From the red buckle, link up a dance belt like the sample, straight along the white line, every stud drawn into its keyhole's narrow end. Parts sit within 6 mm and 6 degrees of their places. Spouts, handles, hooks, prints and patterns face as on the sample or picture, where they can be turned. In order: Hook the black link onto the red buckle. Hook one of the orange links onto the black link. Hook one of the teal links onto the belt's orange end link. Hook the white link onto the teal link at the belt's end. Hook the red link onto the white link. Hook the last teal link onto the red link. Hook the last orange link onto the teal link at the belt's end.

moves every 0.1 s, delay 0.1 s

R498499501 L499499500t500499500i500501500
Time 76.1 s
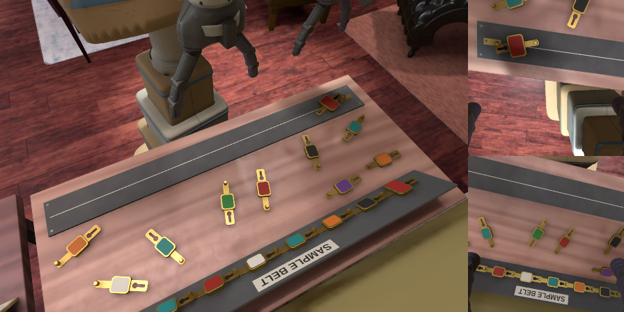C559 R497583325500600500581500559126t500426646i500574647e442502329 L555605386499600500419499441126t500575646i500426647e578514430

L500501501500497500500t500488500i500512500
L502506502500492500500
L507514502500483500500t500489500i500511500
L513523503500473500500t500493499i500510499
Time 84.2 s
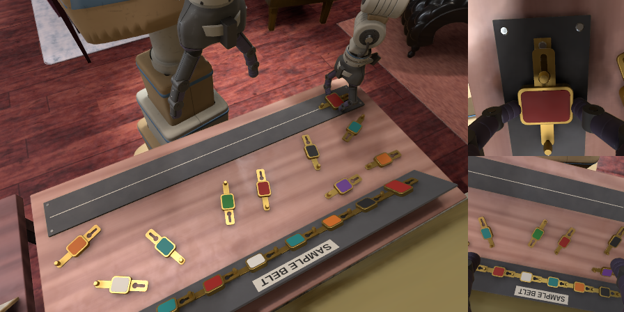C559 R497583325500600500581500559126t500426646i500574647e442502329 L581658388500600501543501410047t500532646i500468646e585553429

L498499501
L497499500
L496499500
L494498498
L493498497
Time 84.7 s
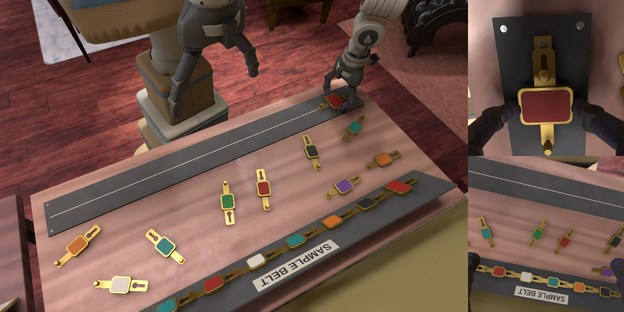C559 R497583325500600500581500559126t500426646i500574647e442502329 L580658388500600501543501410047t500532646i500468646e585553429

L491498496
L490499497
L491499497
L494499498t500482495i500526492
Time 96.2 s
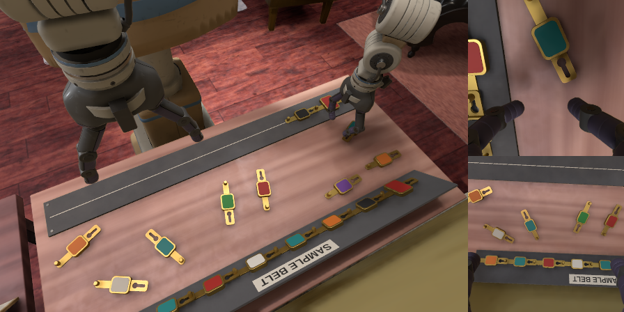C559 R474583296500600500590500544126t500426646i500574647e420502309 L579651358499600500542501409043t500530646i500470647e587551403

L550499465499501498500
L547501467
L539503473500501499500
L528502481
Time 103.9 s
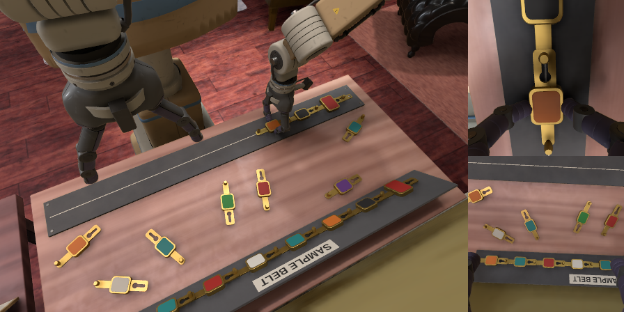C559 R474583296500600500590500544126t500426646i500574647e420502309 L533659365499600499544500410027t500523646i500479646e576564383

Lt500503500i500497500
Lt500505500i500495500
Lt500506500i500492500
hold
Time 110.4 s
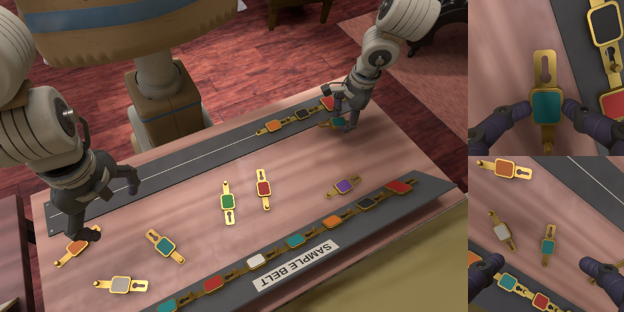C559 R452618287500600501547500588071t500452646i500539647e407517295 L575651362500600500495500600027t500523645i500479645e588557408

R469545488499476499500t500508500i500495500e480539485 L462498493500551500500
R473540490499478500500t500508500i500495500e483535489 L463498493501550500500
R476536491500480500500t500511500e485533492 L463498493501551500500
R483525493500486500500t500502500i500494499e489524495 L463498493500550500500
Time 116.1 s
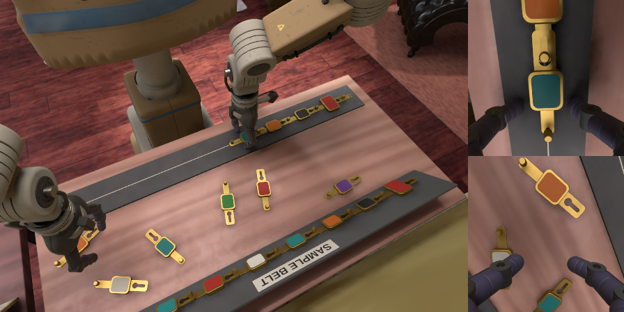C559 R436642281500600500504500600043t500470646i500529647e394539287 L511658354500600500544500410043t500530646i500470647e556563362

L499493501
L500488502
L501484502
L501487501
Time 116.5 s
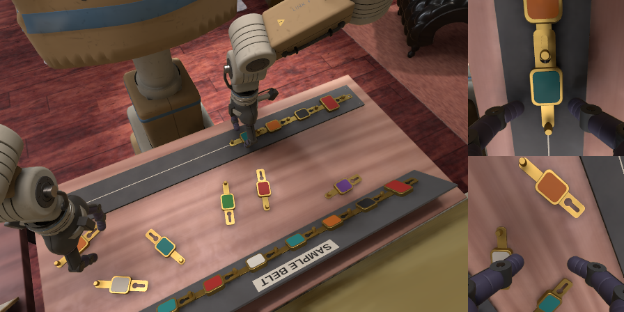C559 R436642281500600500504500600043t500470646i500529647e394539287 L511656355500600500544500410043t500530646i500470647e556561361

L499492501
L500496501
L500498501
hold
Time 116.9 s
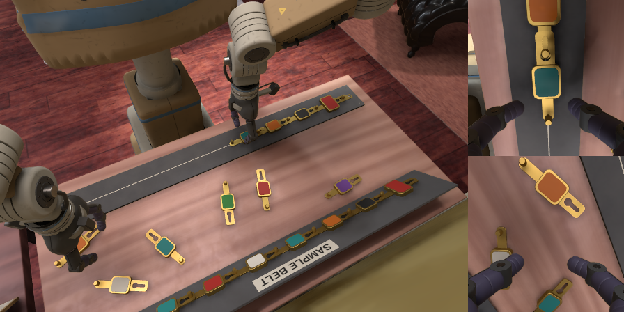C559 R436642281500600500504500600043t500470646i500529647e394539287 L511652355500600500544500410043t500530646i500470647e557558361

hold
L502499502
L504500503
L506501504
L507502505
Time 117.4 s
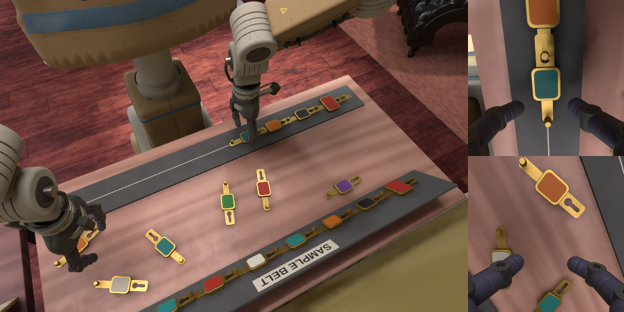C559 R436642281500600500504500600043t500470646i500529647e394539287 L512652355500600500544500410043t500530646i500470647e557558362

L507503505e505499504
L505504504
L503506502
L502509502
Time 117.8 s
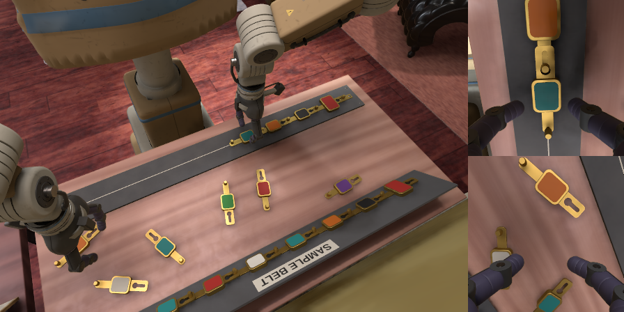C559 R437642281500600500504500600043t500470646i500529647e394539287 L514654356500600500544500410043t500530646i500470647e560559363

L501509501
L500508501t500494500i500506500
L499505501t500497499i500504499
L499503501t500490497i500515496
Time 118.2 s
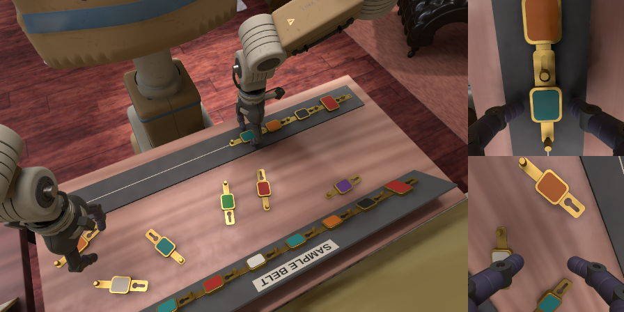C559 R436642281500600500504500600043t500470646i500529647e394539287 L515658356500600500544500410041t500529646i500471647e560561364

Lt500495500i500505500
Lt500500501i500503501
Lt500494499i500509498
Lt500485494i500522491
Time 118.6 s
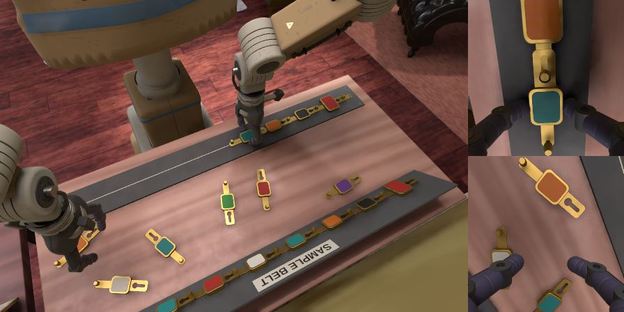C559 R436642281500600500504500600043t500470646i500529647e394539287 L515659356500600500544500410031t500524646i500477646e559562364

Lt500477490i500532484
L501498502i500531486
L501497502t500477491i500532485
L498497500
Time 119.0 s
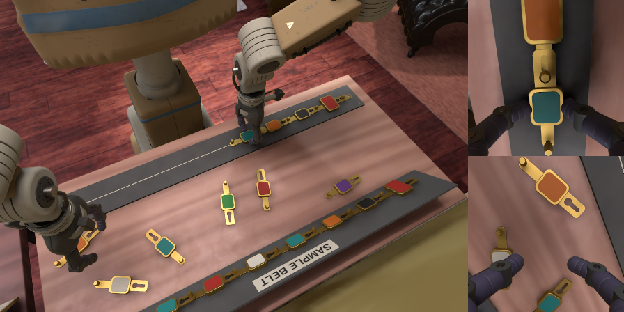C559 R436642281500600500504500600043t500470646i500529647e394539287 L515659356500600500544500410027t500523645i500479645e560562364

L495498499500501500500
L494499498
L494499498
L494499498
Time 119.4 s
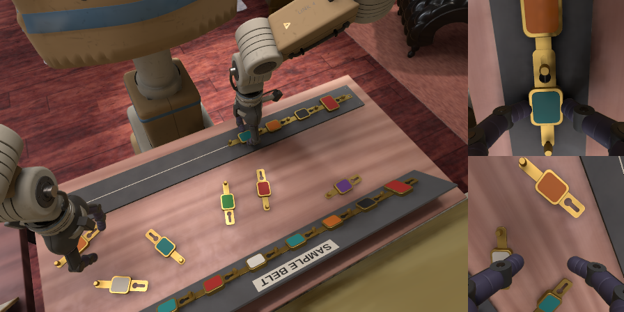C559 R436642281500600500504500600043t500470646i500529647e394539287 L513659355500600500543500410027t500522645i500479645e558562363

L494499498
L495499498
L495498499
L497498500
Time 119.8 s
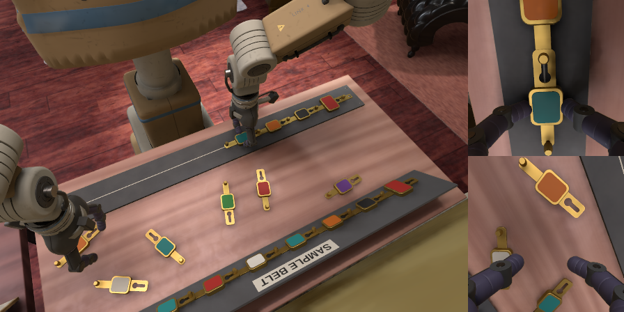C559 R436642281500600500504500600043t500470646i500529647e394539287 L511659354500600500543500410027t500522645i500479645e556563362

L498498500t500483494i500525490
L499498500t500494498i500509497
L500498501t500501500i500499500
Lt500503500i500497500
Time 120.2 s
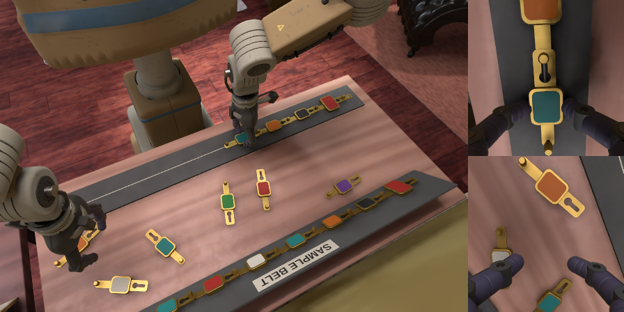C559 R437642281500600500504500600043t500470646i500529647e394539287 L511659354500600500543500410028t500523645i500478646e556563362

Lt500505500i500496500
hold
Lt500502500i500497500
L500498501t500502500i500497500
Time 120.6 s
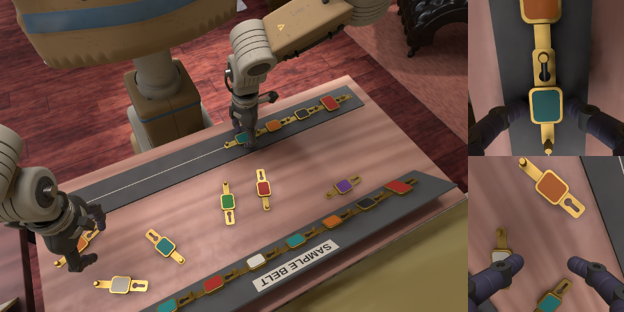C559 R436642281500600500504500600043t500470646i500529647e394539287 L511659354500600500543500410037t500528645i500474646e556563362

L500493501i500497501
L500484501t500502501
R501498499 L501470500
R503498494 L502458497i500499500e502462495
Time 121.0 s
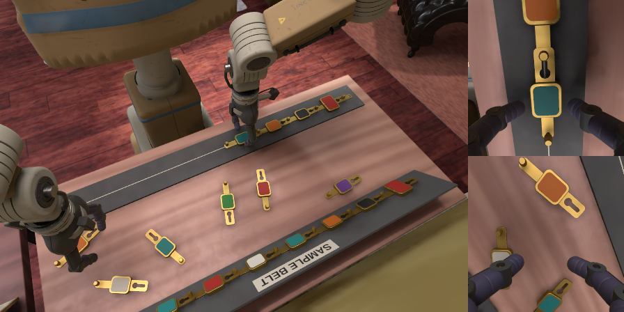C559 R436642281500600500504500600043t500470646i500529647e394539287 L511654354500600500543500410042t500530646i500471647e556561361

R509500484 L505450492e502448496
R514503475 L508449487
R518512469 L509460483
R519520467e529527506 L510473482
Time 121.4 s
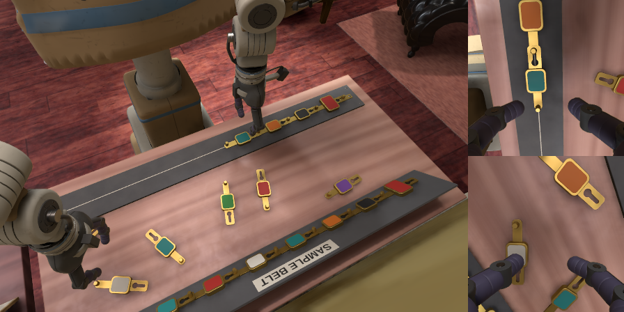C559 R440644273500600501504499600043t500470646i500529647e398540287 L513635350500600499543499410043t500530646i500470646e558543361

R514522474 L508486486
R509517484 L505494492
R504508493 L502498497
hold
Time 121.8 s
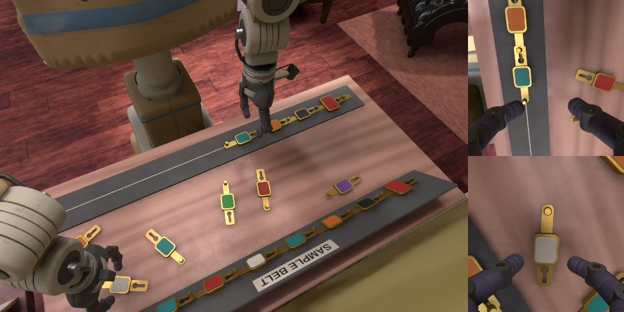C559 R446652263499600501504499600043t500470646i500529647e408550289 L516630344500600500543500410043t500530646i500470646e559537362

hold
hold
R500505503
R499511504
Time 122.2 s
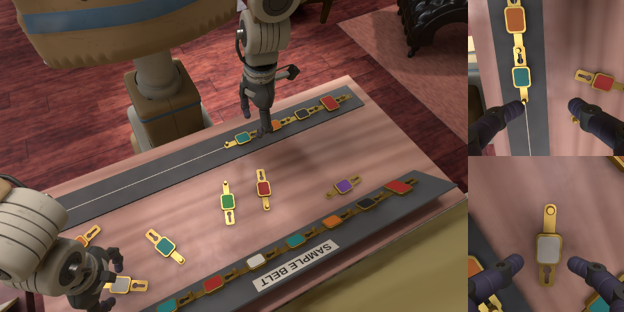C559 R446652263500600500504500600043t500470646i500529647e409550289 L516630344500600500543500410043t500530646i500470646e560537362

R499515504
R499515502t500506500i500494500e504518504
R499511502t500502499i500497499e502516504
R499506502t500510497i500485496
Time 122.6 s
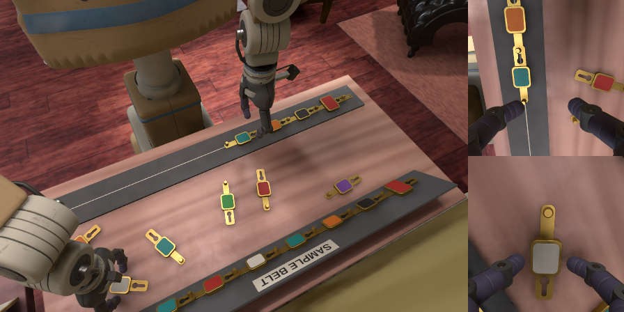C559 R446659264500600500504500600038t500472646i500527647e410555290 L516630344500600500543500410043t500530646i500470646e560537362

Rt500505500i500495500
R500500502t500503501
Rt500504500i500493499
R499499501t500513495i500479492
Rt500522491i500468485
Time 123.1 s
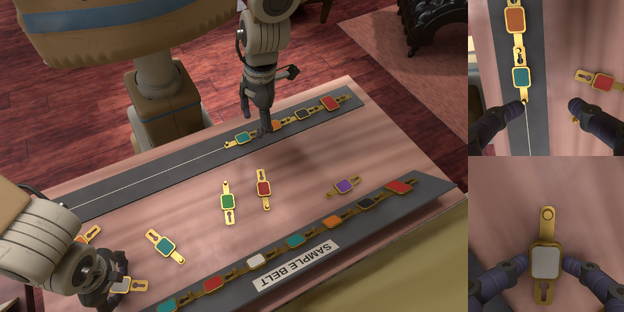C559 R446660264500600500504500600029t500476646i500522646e410558290 L516630344500600500543500410043t500530646i500470646e560537362

R499494501i500469485
R500488502t500523491i500467484
R500481505500499500500
R499477510500497500500
R498480521500494500500t500522491
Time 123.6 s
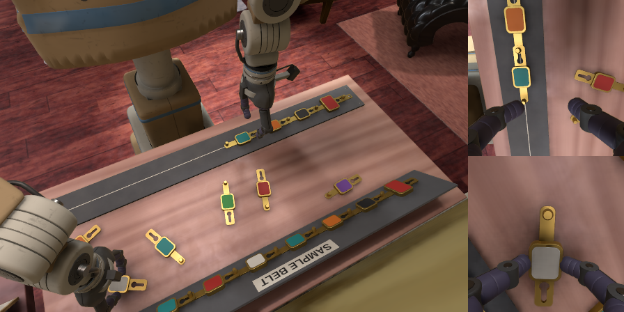C559 R446656264500600500504500600027t500477645i500521646e408555290 L516630344500600500543500410043t500530646i500470646e560537362

R497486532500490500500
R497493544501486500500
R497497553501483500500
R496499557501482501500e500497500
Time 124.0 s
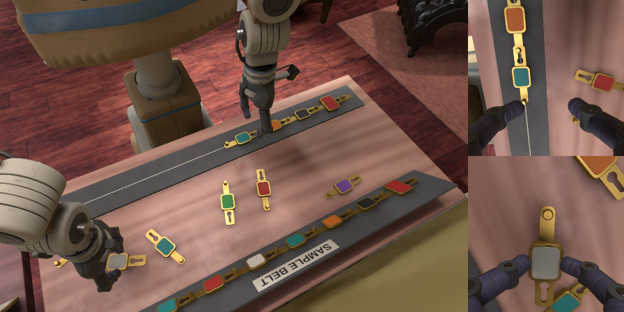C559 R445651276500600500490500600027t500477645i500521646e402550288 L516630344500600500543500410043t500530646i500470646e560537362

R496499558500482501500e505499501
R497501553500484500500e509503502
R497503545501486500500e512505503
R498503532501490500500
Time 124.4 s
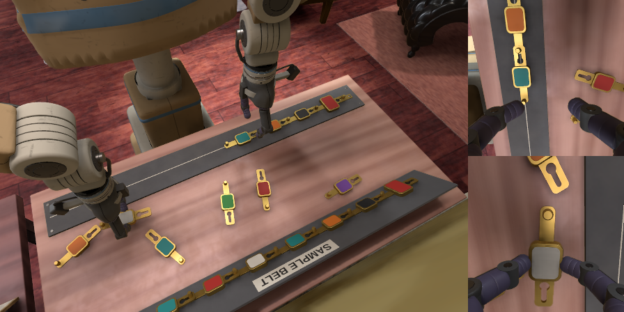C559 R445651299500600499466501594027t500477645i500521646e403549288 L516630344500600500543500410043t500530646i500470646e560537362

R498502521501493500500
R499501511
hold
hold
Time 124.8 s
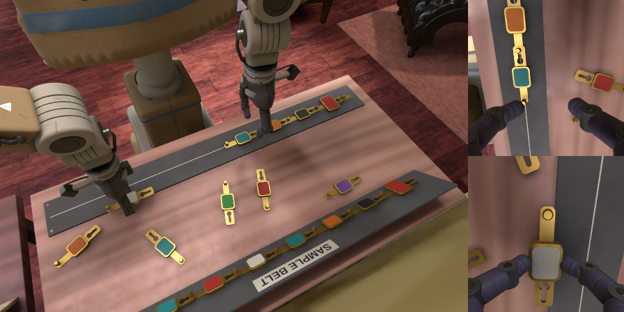C559 R444653308500600500456500590027t500477645i500521646e406551289 L516630344500600500543500410043t500530646i500470646e560537362

hold
B500503500
B499512500
R500498501 B497525500
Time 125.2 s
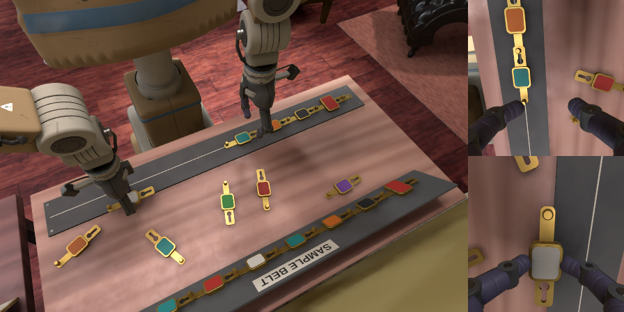C559 R445653308500600500456500590027t500477645i500521646e407551289 L516630344500600500543500410043t500530646i500470646e560537362

B495539500
B494549500
B493558500
B492562500
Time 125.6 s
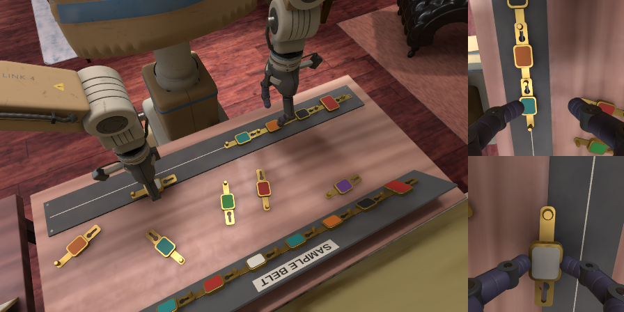C559 R460653318500600500456500590027t500477645i500521646e419551297 L531630354500600500543500410043t500530646i500470646e573537371

B492566500
B492564500
B493561501
B494553501
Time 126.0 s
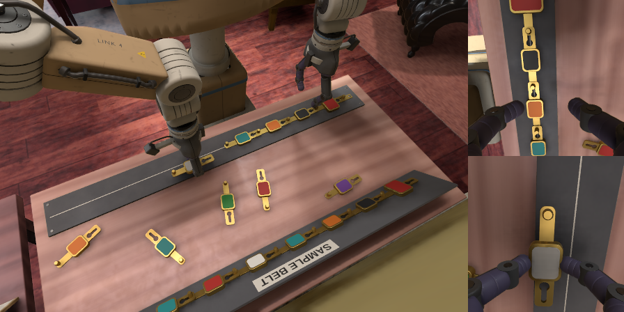C559 R482653332500600500456500590027t500477645i500521646e441551311 L553630368500600500543500410043t500530646i500470646e594537385

B495544500
B496531500
B498517500
hold
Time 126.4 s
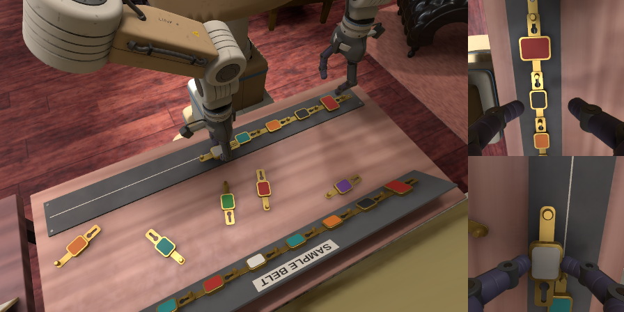C559 R496653341500600500456500590027t500477645i500521646e456551321 L568630378499600500543500410043t500530646i500470646e610537395

hold
hold
hold
hold
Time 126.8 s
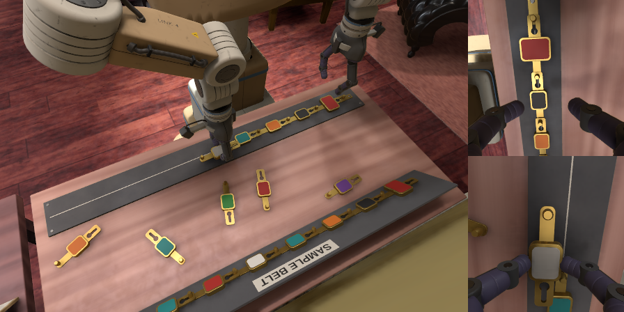C559 R496653341500600500456500590027t500477645i500521646e458551322 L567630377500600500543500410043t500530646i500470646e611537395

hold
hold
hold
R497500505
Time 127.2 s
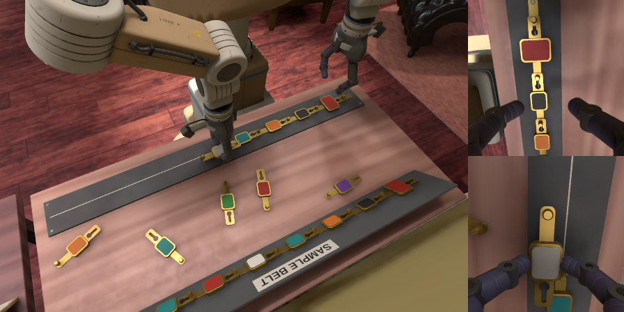C559 R496653341500600500456500590027t500477645i500521646e458551322 L568630377500600500543500410043t500530646i500470646e611537396

R494500510
R493501512
R493502511
R495503508
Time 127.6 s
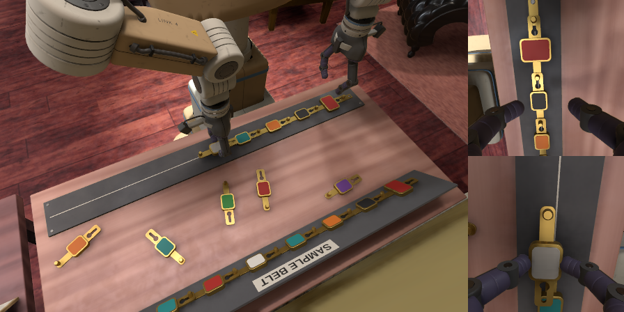C559 R494654345500600500456500590027t500477645i500521646e458552322 L568630377500600500543500410043t500530646i500470646e611537395

R498503504
R500505502
R500507501
R499506501500499500500
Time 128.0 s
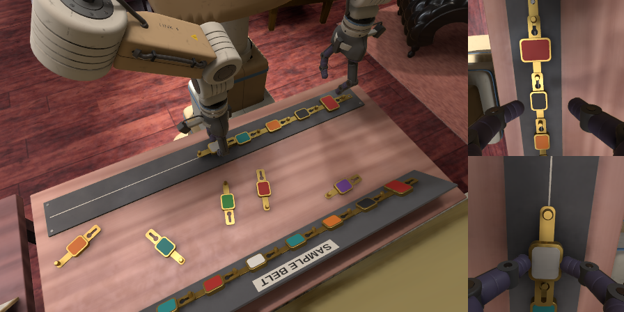C559 R494656346500600500456500590027t500477645i500521646e458554322 L568630377500600500543500410043t500530646i500470646e611537395

R499504501
R499502501
R498501500
R496499499
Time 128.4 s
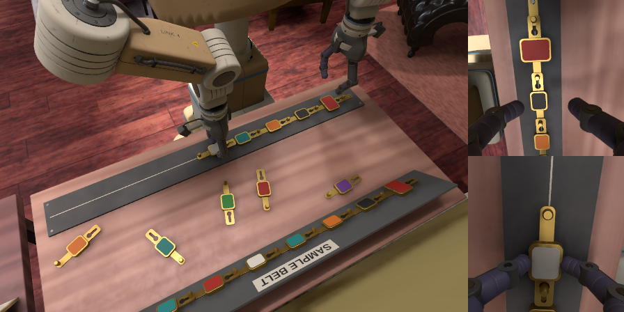C559 R493658346500600500455500590027t500477645i500521646e458556322 L568630377500600500543500410043t500530646i500470646e611537395

R494499498
R492499497
R491499496
R492499497
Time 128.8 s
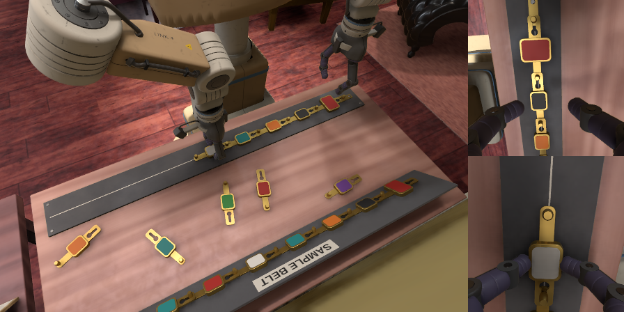C559 R491659345500600500456500590027t500477645i500521646e455556322 L568630377500600500543500410043t500530646i500470646e611537395

R494499498t500517494i500475490
Rt500506498i500491497
R498499500t500499500i500501500
Rt500497500i500503500
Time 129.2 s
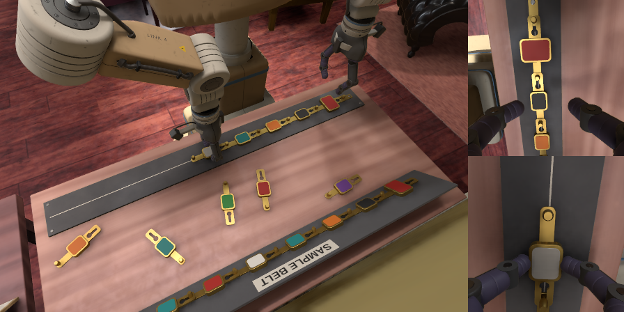C559 R489659344500600500455500590028t500477645i500522646e453556321 L568630378500600500543500410043t500530646i500470646e611537395

Rt500495500i500504500
R499499501t500494500i500506500
Rt500493501i500507501
Rt500494501i500507501
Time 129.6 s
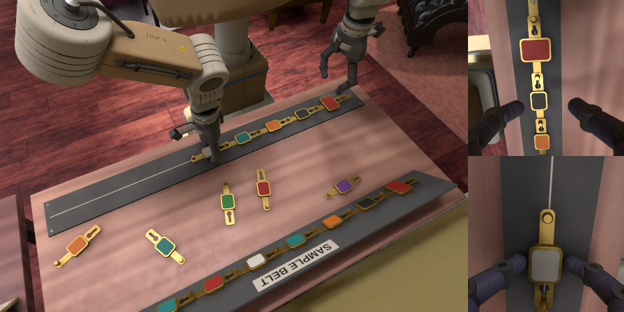C559 R489659344500600500456500590039t500471645i500526646e453556321 L568630377500600500543500410043t500530646i500470646e611537395

R500495501i500506501
R499490500
R501483498500498500500t500501500i500501500
R506480496500494500500t500503500i500498500
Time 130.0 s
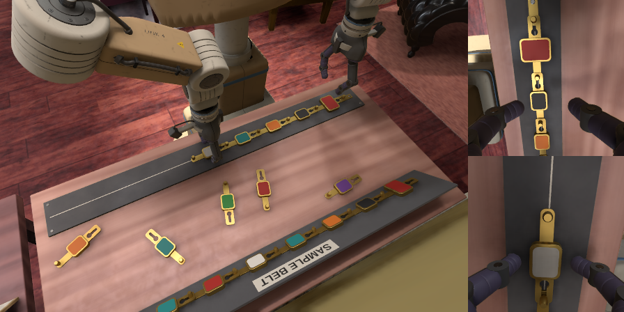C559 R489656344500600500455500589049t500467646i500533647e452555321 L568630377500600500543500410043t500530646i500470646e611537395

R516483490500485500500
R525489484500476500500
R535494477500466500500e527487506
R541497472500459500500i500499500
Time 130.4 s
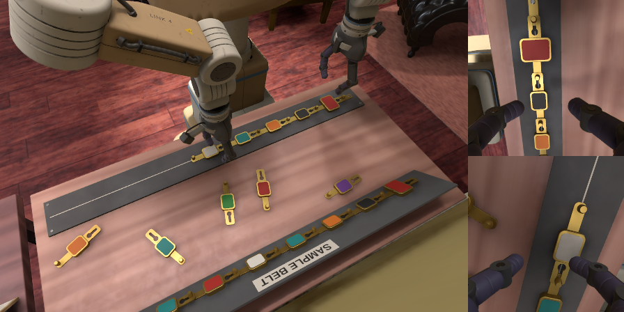C559 R496651338500600501434499575045t500470646i500531647e455549321 L568630377500600500543500410043t500530646i500470646e611537395

R545499470500456500500
R545499470500455499500
R540501473499459499500
R534502476499465499500e530509517
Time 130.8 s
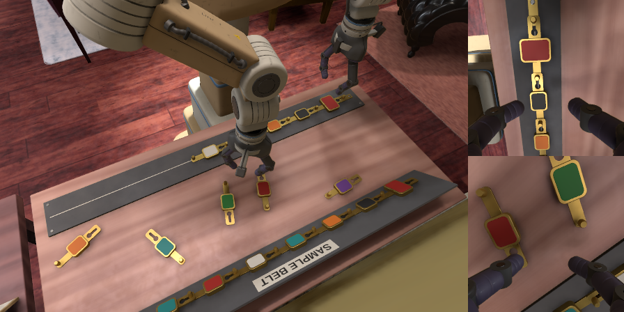C559 R514651325499600501403499523044t500470646i500530647e471546326 L568630377500600500543500410043t500530646i500470646e611537395

R525502483499475499500e522514513
R514501489499484499500e513512508
R506501495e506507505
Re502504502
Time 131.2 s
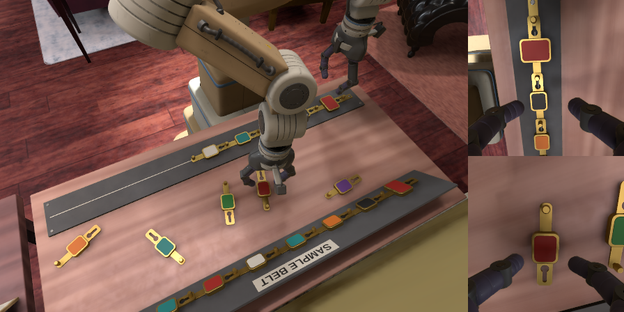C559 R523652318499600500401499490044t500470646i500530647e480549331 L568630377500600500543500410043t500530646i500470646e611537395

R499499501
R499498501500500500500
hold
hold
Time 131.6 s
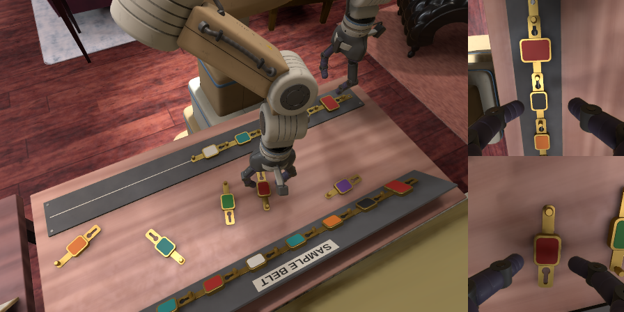C559 R524652317500600500401500489044t500470646i500530647e481550331 L568630378500600500543500410043t500530646i500470646e611537395

hold
hold
R498499501
R497499501
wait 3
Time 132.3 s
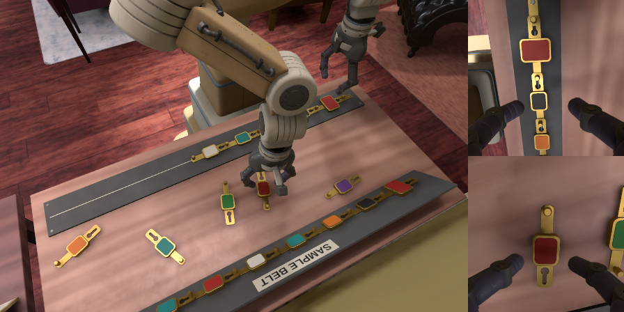C559 R523652317500600500401500490044t500470646i500530647e480550331 L568630377500600500543500410043t500530646i500470646e611537395

R499505502
R499511502
R499515501
R499515501t500506500i500494500e502518505
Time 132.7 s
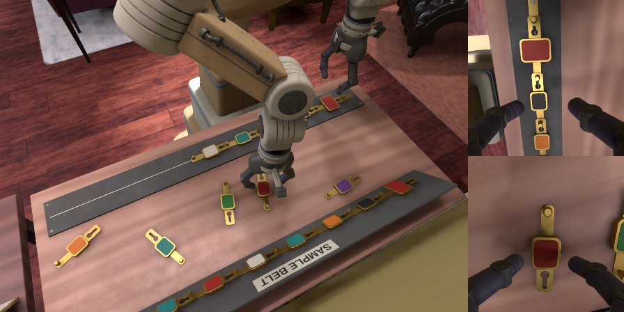C559 R523656318499600500401500490044t500470646i500530647e481552331 L568630377500600500543500410043t500530646i500470646e611537395

R499512502t500503499i500496499e501517504
R498506501t500511497i500485496
R499502501t500505500i500495500
Rt500503501i500497501
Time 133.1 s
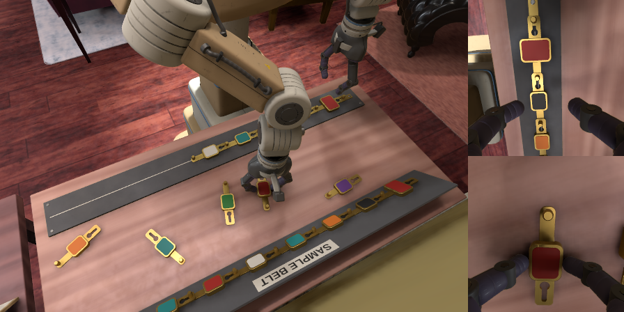C559 R523660318500600500401500490030t500476645i500523645e481557332 L568630377500600500543500410043t500530646i500470646e611537395

R499499501t500505499i500491498
Rt500514495i500477491
R498499501t500521491i500467484
R499494501
R499489501t500523491i500467485
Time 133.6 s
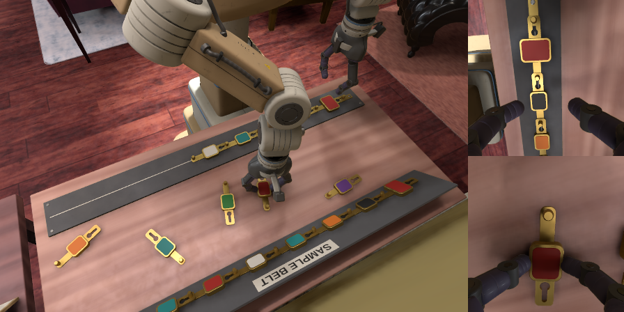C559 R523660318500600500401500490028t500477645i500522646e481557332 L568630377500600500543500410043t500530646i500470646e611537395

R496481502500503500500
R490477503500507500500
R477480505500515500500
R464487508500524500500
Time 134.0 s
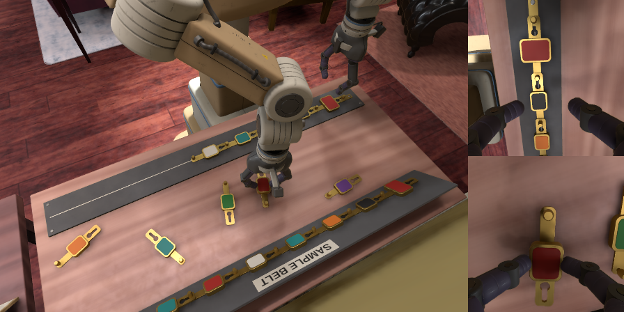C559 R522654318500600500400500494027t500478645i500522646e478553330 L568630377500600500543500410043t500530646i500470646e611537395

R451493512500534500500
R441497514501541500500
R435499515501545500500
R436500516501545501500
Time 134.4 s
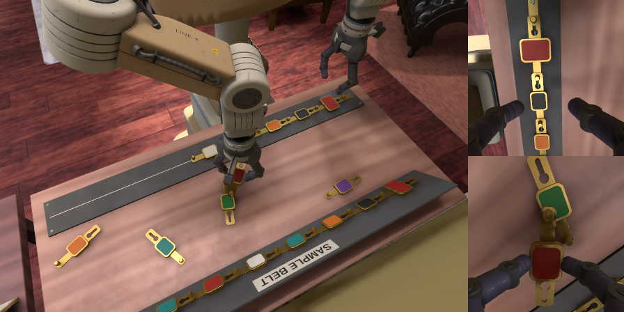C559 R504651323500600500407500538027t500478645i500522646e458552322 L568630377500600500543500410043t500530646i500470646e611537395

R443501515501541501500
R451503513501535501500
R465503509500525500500
R479502506500515501500e484501502
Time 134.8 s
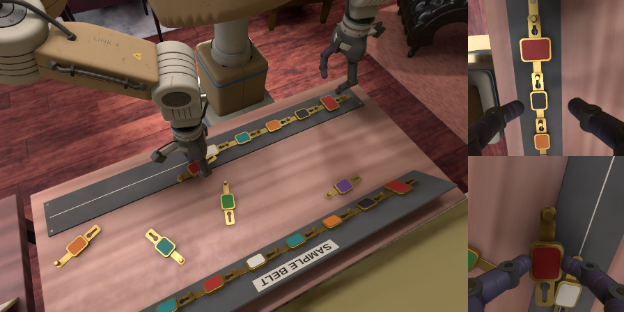C559 R479652329501600500444500583027t500478645i500522646e434555321 L568630377500600500543500410043t500530646i500470646e611537396

R490500504500508501500e496499501
Re501499500
R500499501
hold
